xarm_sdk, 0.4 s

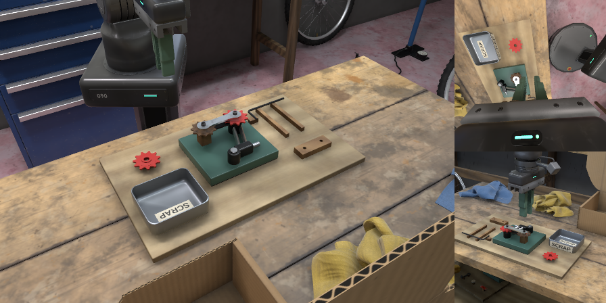R 474 162 174, 0 0 -100, -89 -45 0, 16. Camera 1066 269 491, -76 -1 -65, -1 100 0
arm.set_servo_cartesian([473.9, 161.6, 173.9, 179.7, -0.1, -63.0])
arm.set_gripper_position(126)

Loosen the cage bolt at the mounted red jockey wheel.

arm.set_servo_cartesian([463.6, 237.2, 148.9, 179.9, 0.0, -84.1])
